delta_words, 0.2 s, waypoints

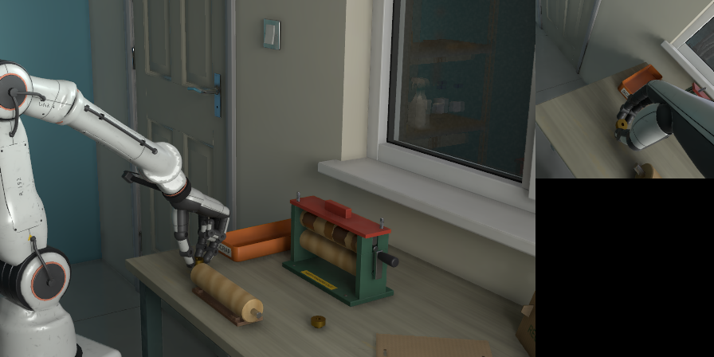R -161 691 1778, 0 100 0, 61 0 79, 19, tips 21 47 176, 34 86 178, 9 88 178, -14 61 79, -31 59 72. Base. Camera 1485, 0 27 96, 100 -1 0

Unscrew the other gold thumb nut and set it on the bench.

R left 1 down 10 tipaway 0 close 15t501518494i499493498m500491497r500500500l501500501 B500500500
